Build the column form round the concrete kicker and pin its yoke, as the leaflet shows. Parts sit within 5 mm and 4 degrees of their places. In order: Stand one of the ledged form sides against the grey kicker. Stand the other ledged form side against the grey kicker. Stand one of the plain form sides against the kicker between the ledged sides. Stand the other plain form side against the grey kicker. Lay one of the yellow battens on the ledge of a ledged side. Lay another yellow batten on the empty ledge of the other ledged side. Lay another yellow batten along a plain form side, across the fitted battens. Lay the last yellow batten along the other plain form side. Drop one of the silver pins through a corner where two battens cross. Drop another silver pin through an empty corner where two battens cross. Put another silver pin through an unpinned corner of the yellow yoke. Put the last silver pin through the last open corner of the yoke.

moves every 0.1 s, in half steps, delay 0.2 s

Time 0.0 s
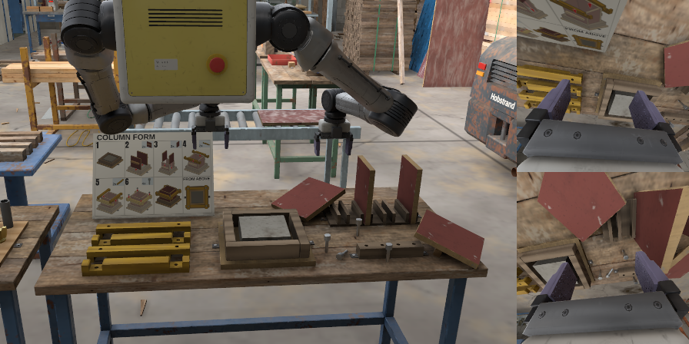C521 R563642677500600500600500510094e590586600 L461639681500600500600500509094e393599637

hold
R505502496500502496500
R514504488500504488500
R527506474499506478500
R541510464499508471468
R550516456499510467500
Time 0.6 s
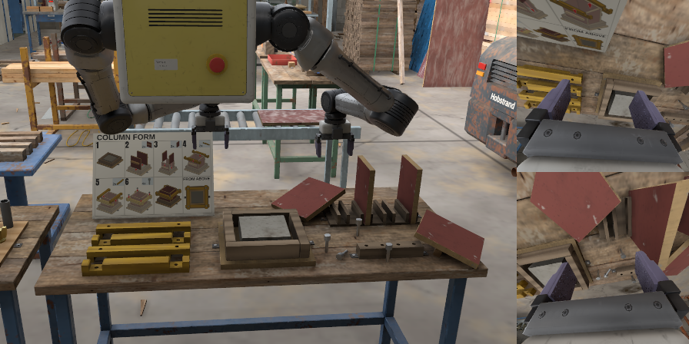C521 R566643674509600500599491507094e591585598 L461639681500600500600500509094e393599637

R554520451499510464500
R556522447499510464500
R559524445499510464500
R563528442499510464500
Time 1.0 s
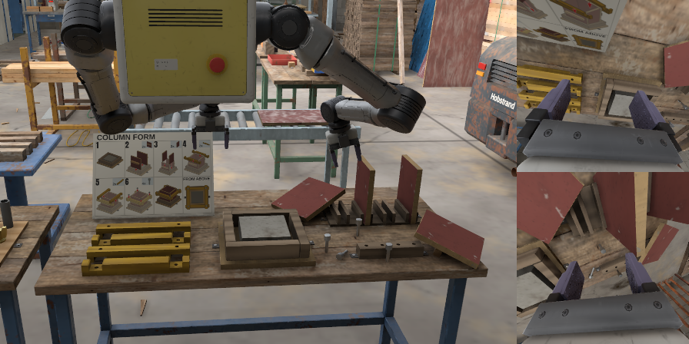C521 R578647664534594497594466500062e594581593 L461639681500600500600500509094e393599637

R566532442499512464500
R567538440499512464500
R569540441499510464500
R572546443499510464500
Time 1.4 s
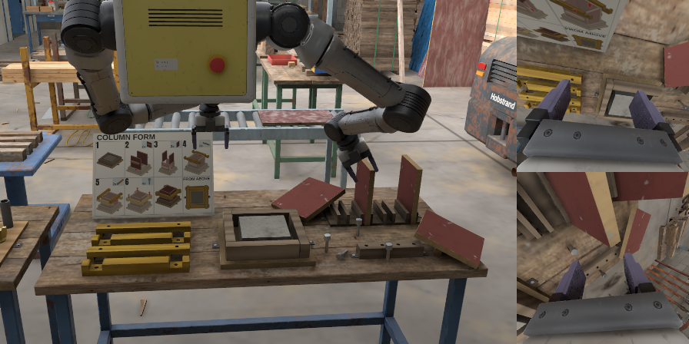C521 R592654651558581493581442493062e596580587 L461639681500600500600500509094e393599637

R573550446500510465500
R574556451500510465500
R576560455499510464500
R575560466497510466500
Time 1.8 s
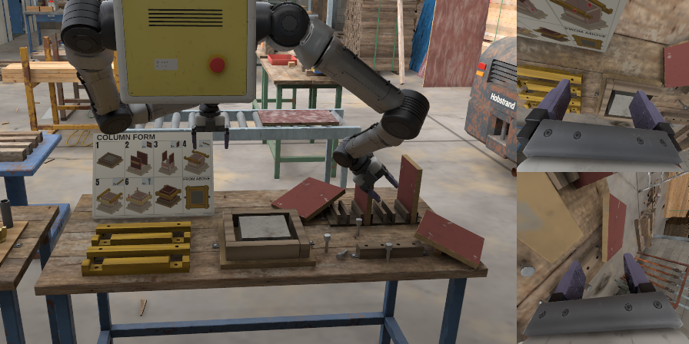C521 R608665639576563487562422488062e593585584 L461639681500600500600500509094e393599637

R571560475499510467500
R556550485499508471500
R537532492500506481500
R520516498500504488500
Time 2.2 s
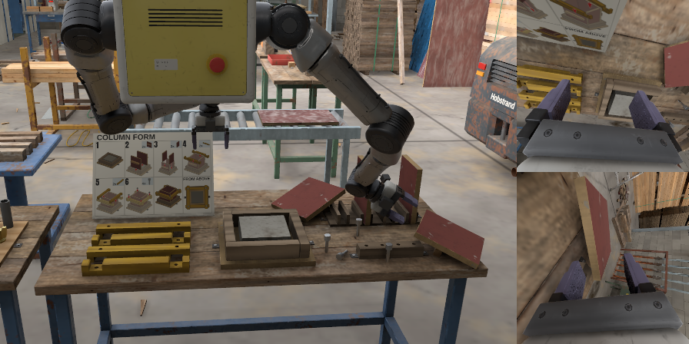C521 R624677633588542480540409485062e583596588 L461639681500600500600500509094e393599637

hold
hold
hold
R504500500
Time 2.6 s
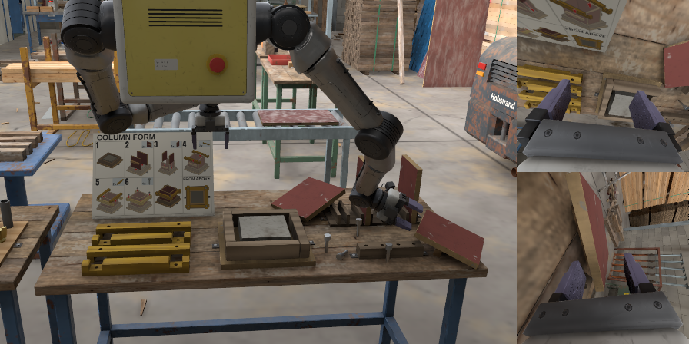C521 R626679632590537479535408485062e580599590 L461639681500600500600500509094e393599637

R513504498
R523508497502500501500
R531512495
R536514491
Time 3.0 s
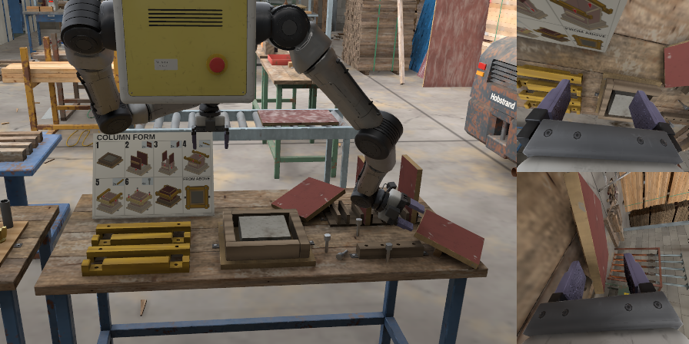C521 R629680632590538479535408484062e580599591 L461639681500600500600500509094e393599637

R536516491
R536518491
R533516492
R527512493
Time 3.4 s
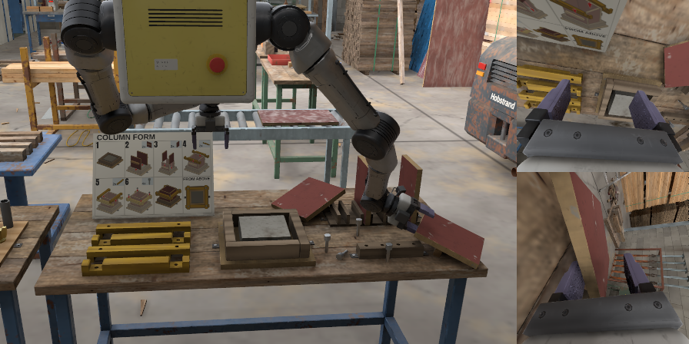C521 R637684630590538479535408484062e578600594 L461639681500600500600500509094e393599637

R516506496
hold
hold
R500500500500500500460
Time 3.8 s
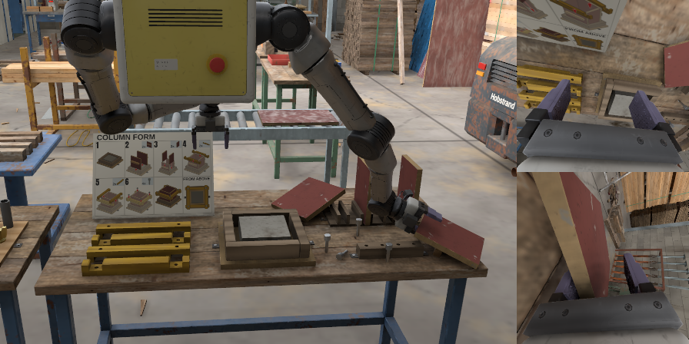C521 R641685629590538479535408484062e576601596 L461639681500600500600500509094e393599637

R500500500500500500460
R500500500500500500460
hold
R500500500500500500460
R500500500500500500460
R502498501500500500460
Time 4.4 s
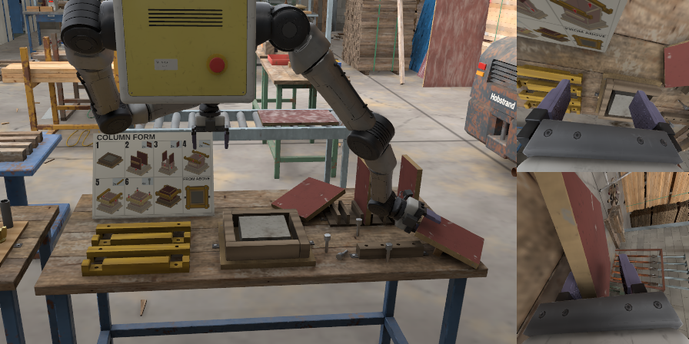C521 R640685629590538479535408484040e576602596 L461639681500600500600500509094e393599637

hold
hold
hold
hold
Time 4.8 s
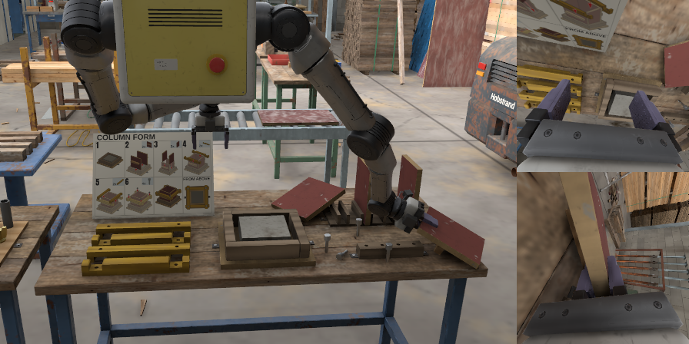C521 R640685629590539479536408484018e576601596 L461639681500600500600500509094e393599637

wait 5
R503480499
R502460501
R502448501497496501500
R495444501495490504500
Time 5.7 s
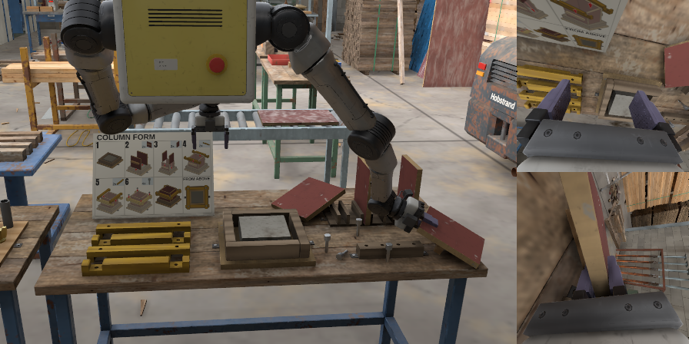C521 R640683629590539479536408484018e580598593 L461639681500600500600500509094e393599637

R480432502494486506500e562432460
R467420504493482507500e567416466
R450414505491480511500
R436414505488476512500
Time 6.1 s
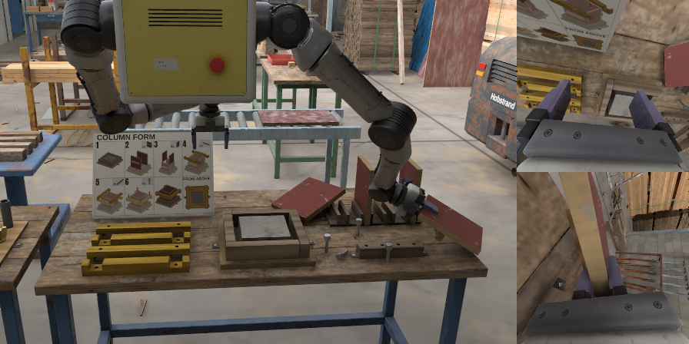C521 R637670629589543485542410490018e593584584 L461639681500600500600500509094e393599637

R424420505487474513500
R417428506488472516500
R417438506488470516500
R420446505486470515500
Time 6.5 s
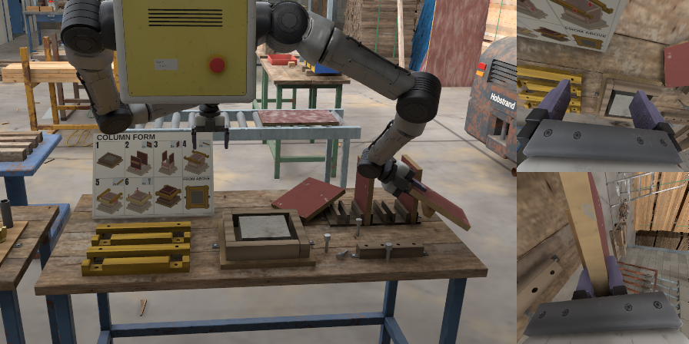C521 R622653631585552497552415506018e604564583 L461639681500600500600500509094e393599637

R420456505485470517500
R422464504487468518500
R428472503487468518500
R431476502487470518500
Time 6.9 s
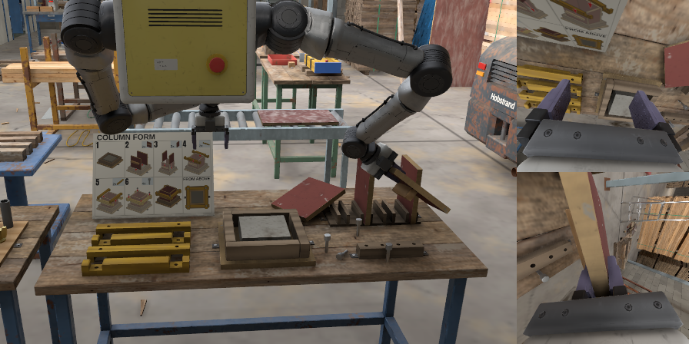C521 R604642632576564510560425526018e608551588 L461639681500600500600500509094e393599637

R431480502487470518500
R432484501487468518500
R434488497487470518500
R435490495487470518500
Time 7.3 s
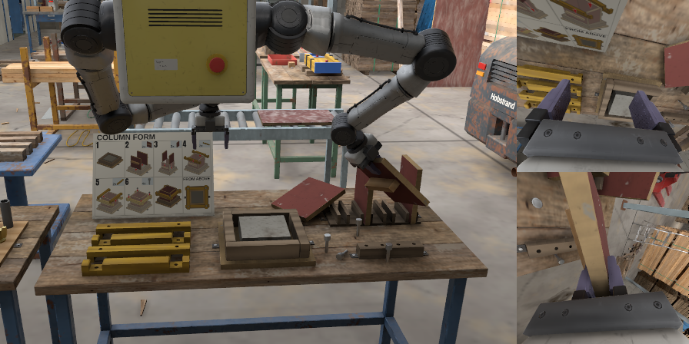C521 R589638632562576519561437548018e609544592 L461639681500600500600500509094e393599637

R435492495489470519500
R438494495489470519500
R439496493487470518500
R437498492487470518500
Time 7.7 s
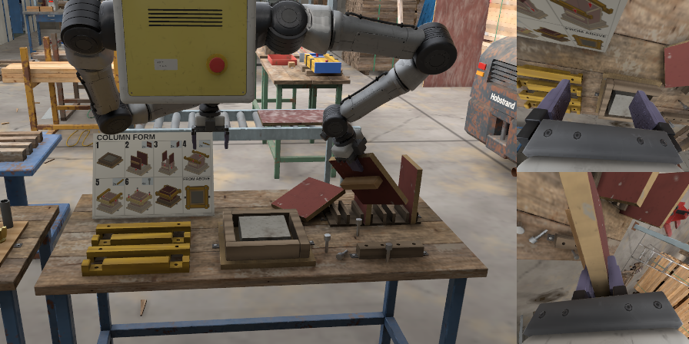C521 R575636631545586524557452567018e609542594 L461639681500600500600500509094e393599637

R436500489489470519500
R436500487489470519500
R437502485487470518500
R436504482487470518500
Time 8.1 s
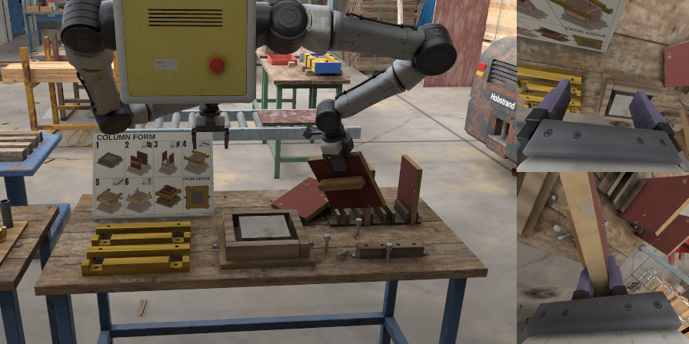C521 R561636629526594524545466583018e609544592 L461639681500600500600500509094e393599637

R433504480489470519500
R430504476488470520500
R430506473488470520500
R426506471489470519500
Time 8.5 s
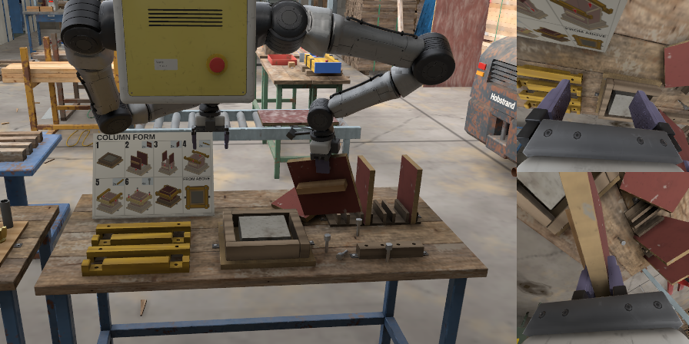C521 R547638625508598518528481594018e608551589 L461639681500600500600500509094e393599637

R420508465487470518500
R416510461487470518500
R413512454489472519500
R413512451490474517500
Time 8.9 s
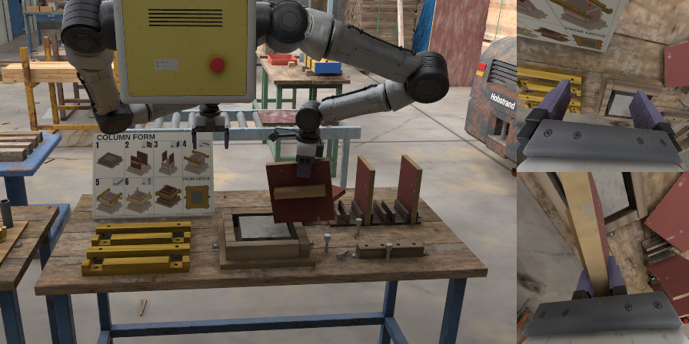C521 R530640618490599508508493599018e603565585 L461639681500600500600500509094e393599637

R431512460493482512500
R457512474495490509500
R484506488
R497500498
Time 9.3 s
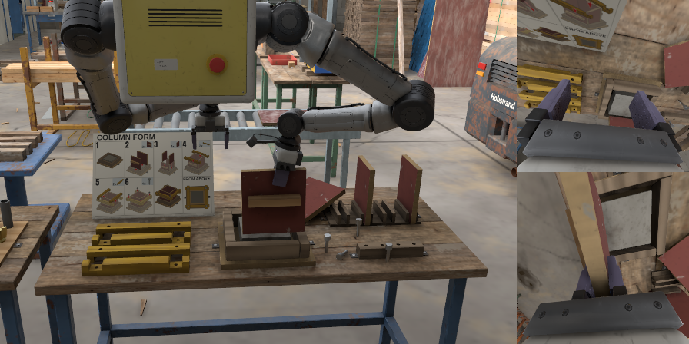C521 R513643609480598499491499600018e596579581 L461639681500600500600500509094e393599637

hold
hold
hold
hold
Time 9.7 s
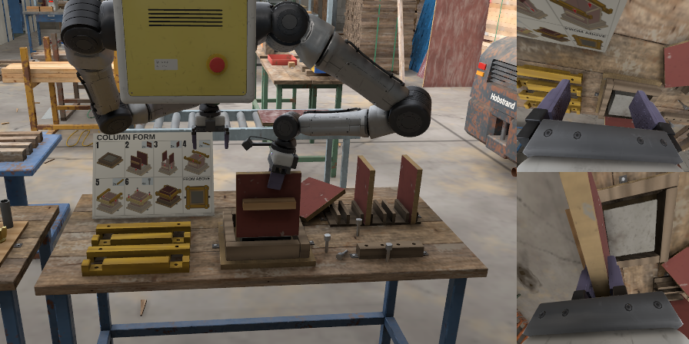C521 R512644608479598498490500600018e596580580 L461639681500600500600500509094e393599637

hold
R501500498
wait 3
R499502502
R499508502
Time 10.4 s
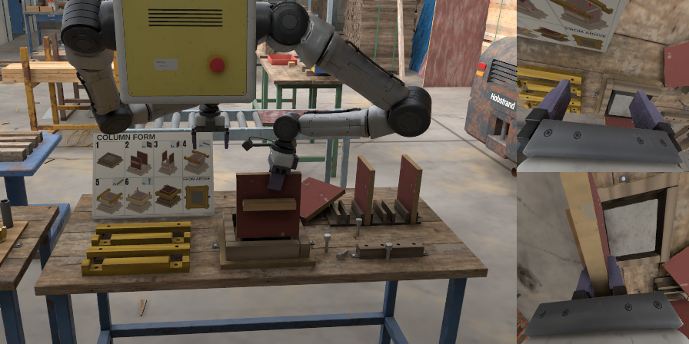C521 R512644608479598498490500600018e596580580 L461639681500600500600500509094e393599637

R500512500
R500512500
R500510500
R500508500
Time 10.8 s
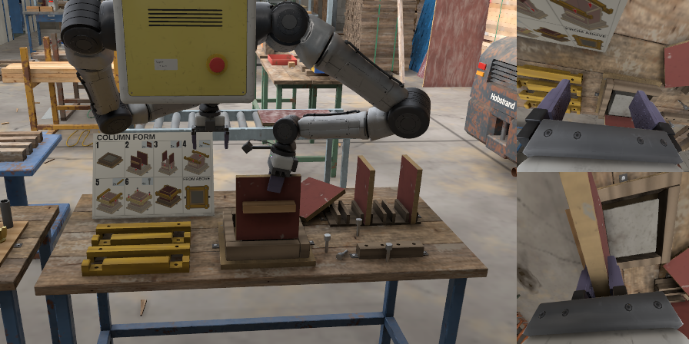C521 R512647608479598498490500600018e595581580 L461639681500600500600500509094e393599637

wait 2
R500498500
R500498500500500500500
hold
R500500500
R500514500
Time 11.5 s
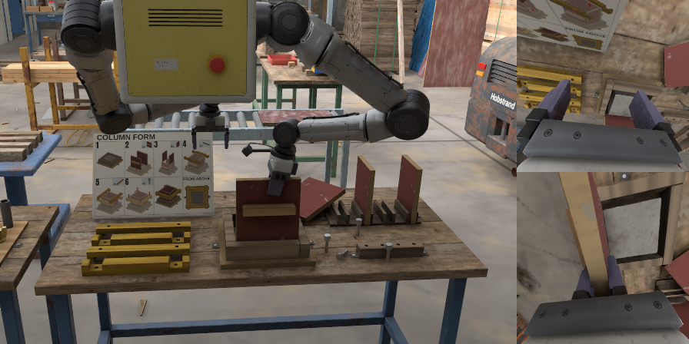C521 R512648608479598498490500600018e595582579 L461639681500600500600500509094e393599637

R500528500
R500538500
R501540498
R500530500
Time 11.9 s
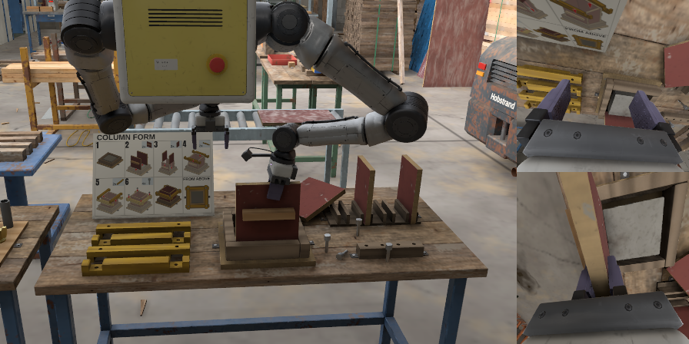C521 R512654608479598498490500600018e593584578 L461639681500600500600500509094e393599637

R500518500
hold
hold
hold
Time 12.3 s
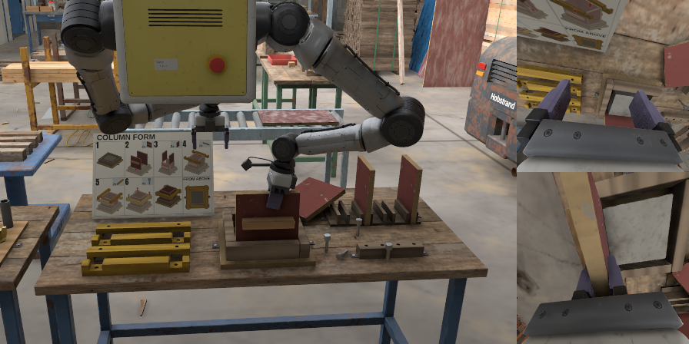C521 R512659608479598498490500600018e592586578 L461639681500600500600500509094e393599637

R500502500501500498522
hold
hold
hold
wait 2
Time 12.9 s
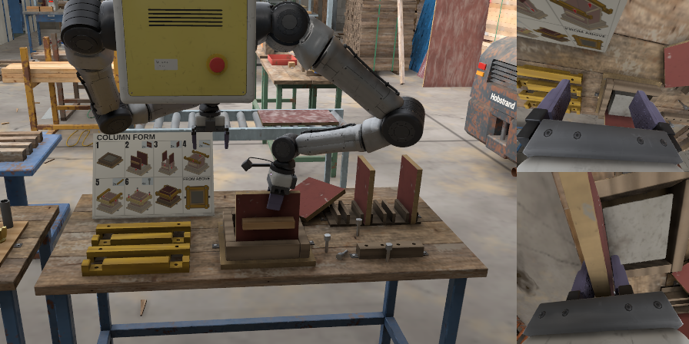C521 R511659608479598498490500600037e591586578 L461639681500600500600500509094e393599637

hold
hold
R504480500 L494494499500508500500
R511456502 L485484498501516498500
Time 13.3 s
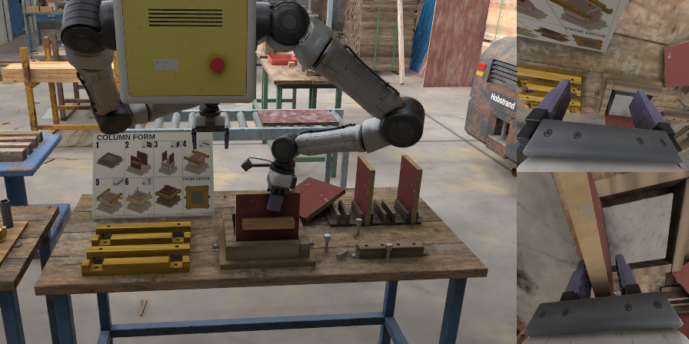C521 R512659608479598498490500600040e591586578 L461639681500600500600500509094e393599637

R515436502 L468466499504526498500
R514428504497500501500 L454450498504534498500
R508440517496504500500 L441440497504536498500
R504454535492510498500 L437436496504536498500
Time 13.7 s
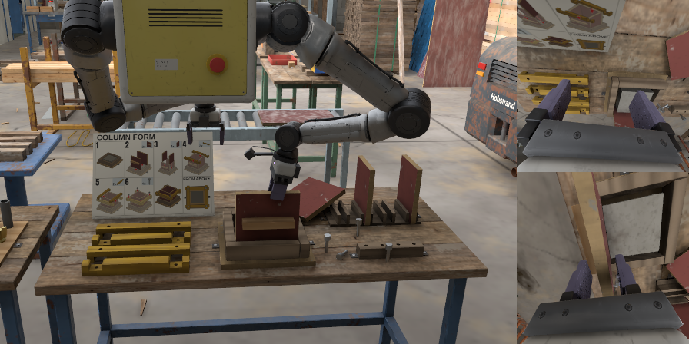C521 R514647608479598498491500600040e597578581 L455632680502600502600498491094e384596638

R493456557486516496500 L433434494503538499500
R487448572483522494500 L432430496503538499500e419448514
R482436576483524494500 L429428497504538498500e413434515
R479426569482524496500 L426428495504536498500e418438504
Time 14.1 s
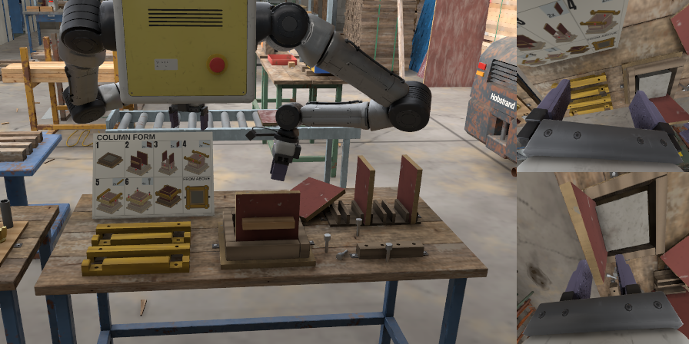C521 R514636619481598491502510600040e596580589 L441618679504600504593498463094e368588640

R480420560482522496500 L427428493503536499500e423442495
R480416556483520494500 L429426494503538499500e420428496
R479414553483520494500e470506592 L426424495502538497500e422424490
R476412551484520495500e482474606 L425424496502536497500
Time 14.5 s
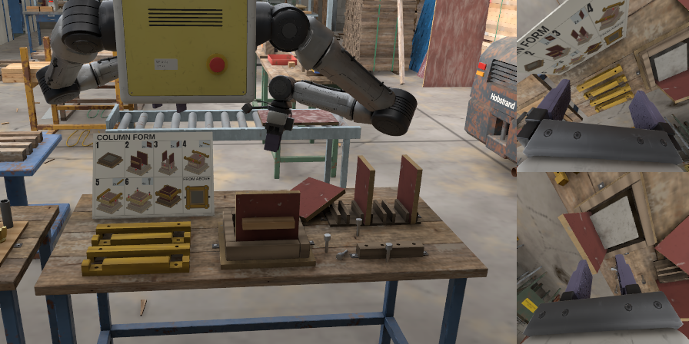C521 R510619633483597481519522596040e588587603 L425602678507600506579498439094e350574640

R480410549484520495500e488452608 L428426496504536498500
R481410547483520494500e489440603 L428426496504538498500
R480410549483520497500e485432594 L430430495503536499500
R479410550483520497500e488426584 L438438495503534499500
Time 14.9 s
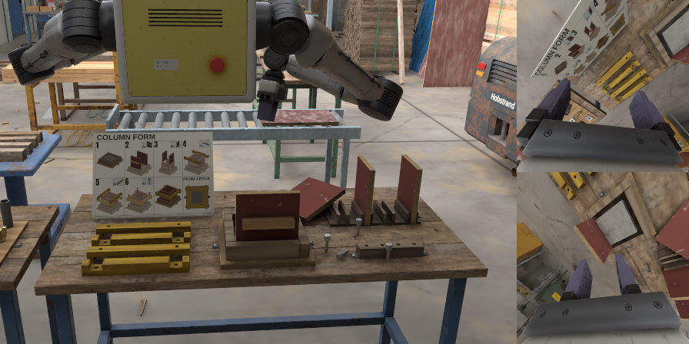C521 R505599644483594472534533588040e585578626 L409585677511599506558499419094e336561635

R480412549484520495500e485420578 L460460497501526498500
R481420547484520495500e485422566 L481480500501518498500
R487438541486516496500e486446546 L495494501
R492460528489512498500
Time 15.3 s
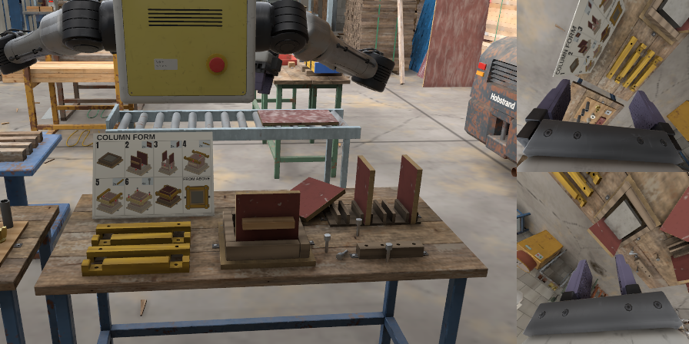C521 R500580654481591463548541577040e582561643 L399575676513599505541500409094e329555630

R494482513
L500502500500500500500
L500500500
hold
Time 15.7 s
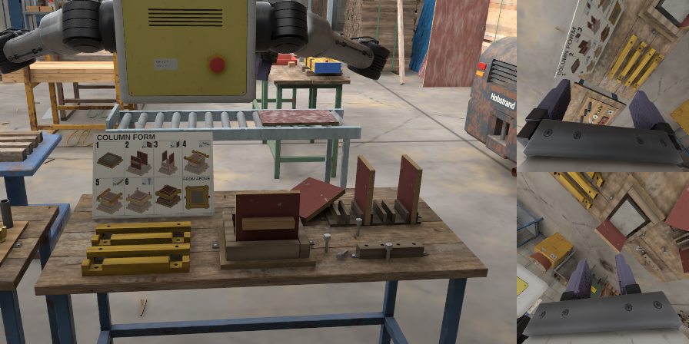C521 R499575658480589460553544572040e580558647 L399575676513599505540500408094e329555630

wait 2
B500500496
B500500483
B500500465
B500500450
B500500440
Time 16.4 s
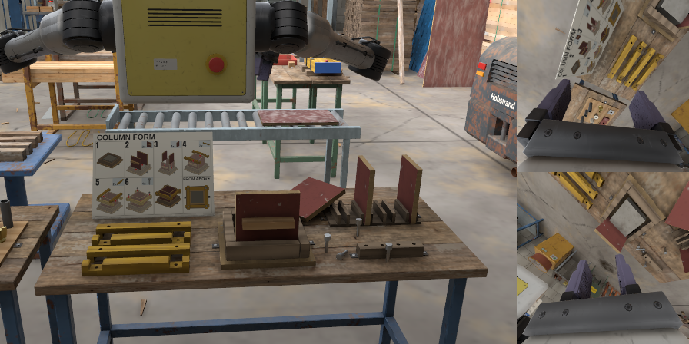C521 R502575657479589460555544571040e584558640 L403575678513599505537500407094e332555637

B500500436
B500500439
B500500449
B500500463
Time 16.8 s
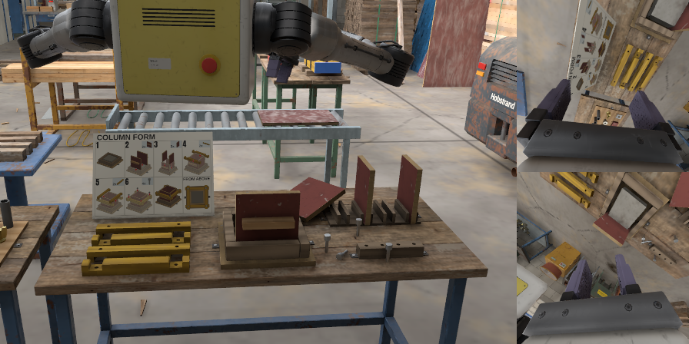C521 R518575648472589465567544560040e595558616 L424575687514599502519500402094e347555659

B500500481
hold
hold
hold
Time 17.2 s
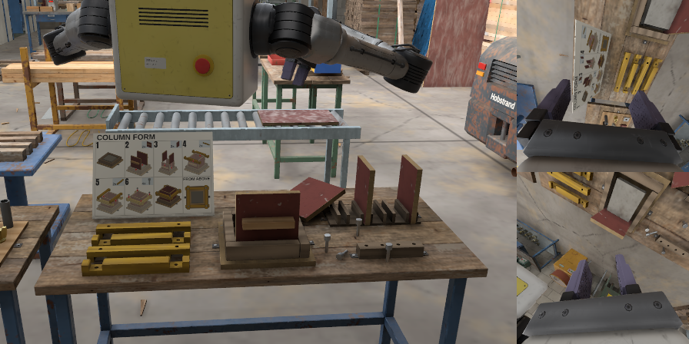C521 R525575642469589468572544553040e598558606 L435575689514599501510500401094e354555667

hold
hold
R500502500 L500502500
R500510500e500510500 L500510500e500510500
R500520500e500522500 L500520500e500522500
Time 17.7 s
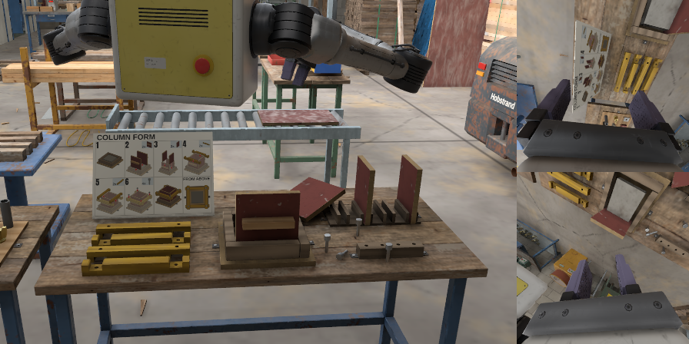C521 R524575642469589468572544553040e598558606 L434575689514599501510500401094e353555666

R500530500e500532500 L500530500e500532500
R500538500e500536500 L500538500e500536500
R500546500e501542498 L500546500e498542499
R500552500e499546497 L500552500e499546497
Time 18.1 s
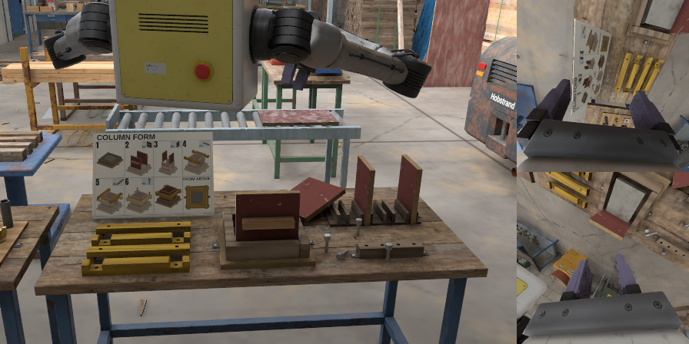C521 R524580642469589468572544553040e598565606 L434581689514599501510500401094e353561666

R500546500e499542497 L500546500e499544497
R500536500e500536500 L500536500e500536500
R500532500e502536501 L500532500e499534502
R500540500e500540500 L500540500e500540500
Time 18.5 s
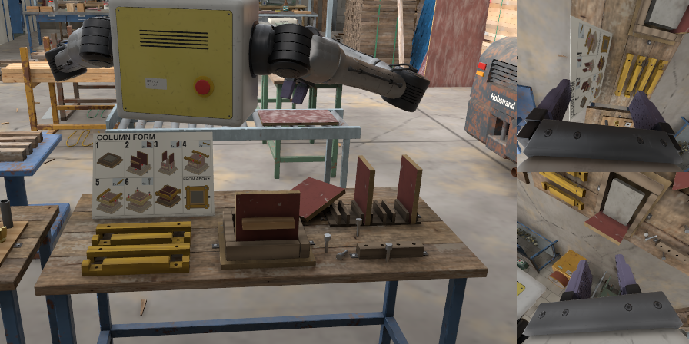C521 R524591642469589468572544553040e598574606 L434591689514599501510500401094e353570666

R500542500e500540500 L500542500e500540500
R500538500e500540500 L500538500e500538500
R500536500e500538500 L500536500e500538500
R500536500e500536500 L500536500e500538500
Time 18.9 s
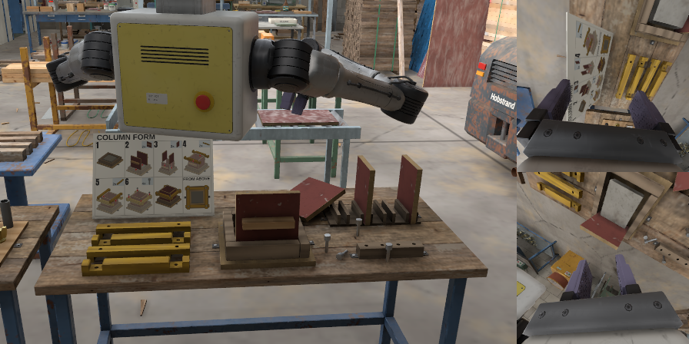C521 R524599642469589468572544553040e598582606 L434599689514599501510500401094e353579666

R500538500e500536500 L500536500e500538500
R500536500e500538500 L500536500e500536500
R500536500e500538500 L500536500e500536500
R500536500e500536500 L500536500e500536500
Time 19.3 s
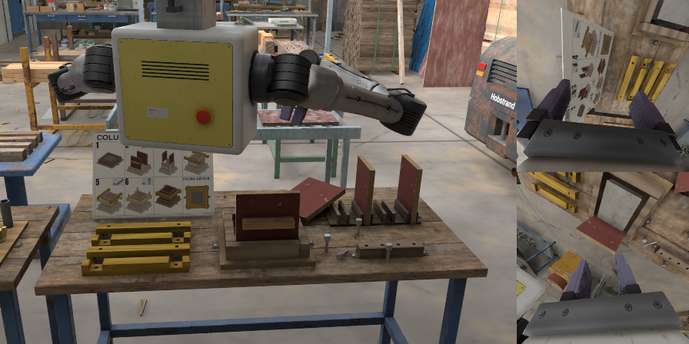C521 R525607642469589468572544553040e598590606 L434607689514599501510500401094e353587666

R500536500e500536500 L500536500e500536500
R500538500e500536500 L500538500e500536500
R500536500e500536500 L500536500e500536500
R500536500e500536500 L500536500e500536500
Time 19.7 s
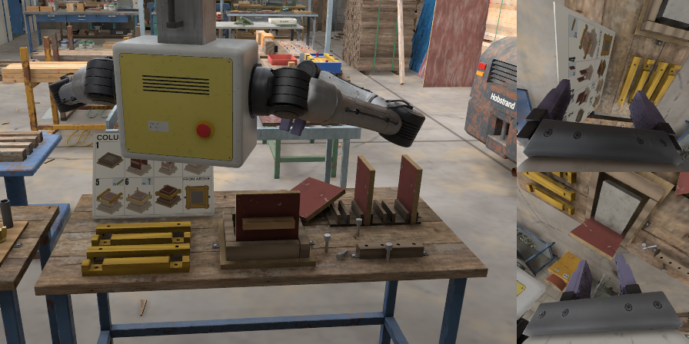C521 R525615642469589468572544553040e598598606 L434615689514599501510500401094e353595666

R500534500e500536500 L500536500e500536500
R500534500e500536500 L500534500e500536500
R500534500e500534500 L500534500e500534500
R500534500e502534501 L500532500e500534500
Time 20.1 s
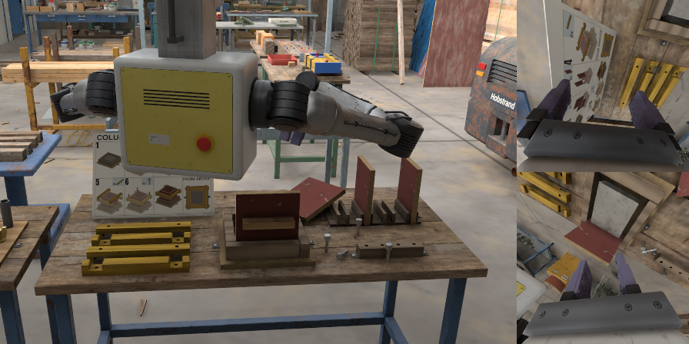C521 R525623642469589468572544553040e598606606 L434623689514599501510500401094e353603666

R500534500e502536501 L500534500e499536502
R500532500e501538503 L500532500e501538503
R500524500e501530503 L500524500e501530503
R500512500e499516502 L500514500e499516502
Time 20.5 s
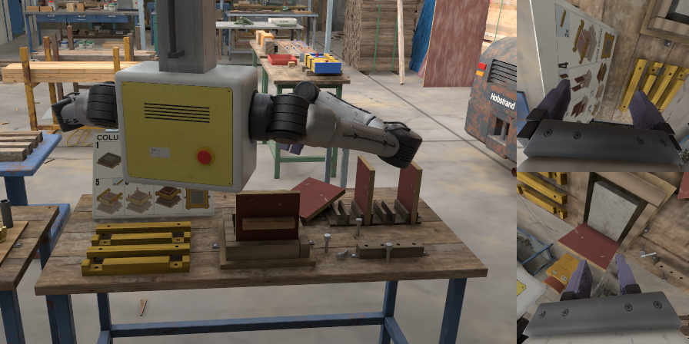C521 R525630642469589468572544553040e598614606 L434631689514599501510500401094e353610666

R500504500 Le500504500
hold
hold
hold
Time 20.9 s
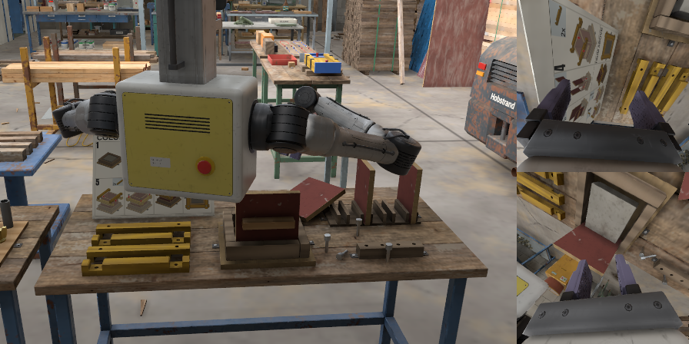C521 R524633642469589468572544553040e598616606 L434633689514599501510500401094e353612667

R508510517
R519522535
R528534554e501490505
R536542569500500500540e498490511
R544546578500500500540e490502517
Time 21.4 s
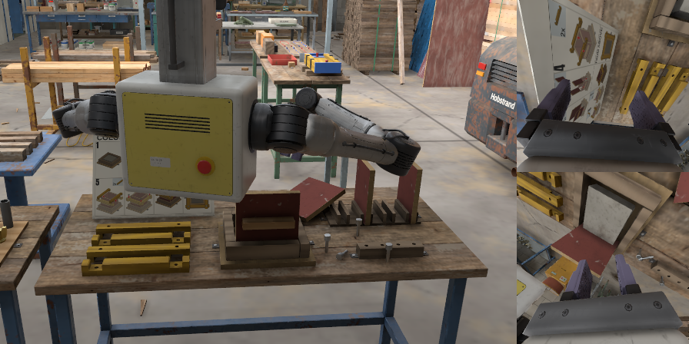C521 R527636647469589467572545553040e598616607 L434633689514599501510500401094e353612666

R543550580500500500540
R543550580501500498540
R541550579501500498540
R541550579503500499533
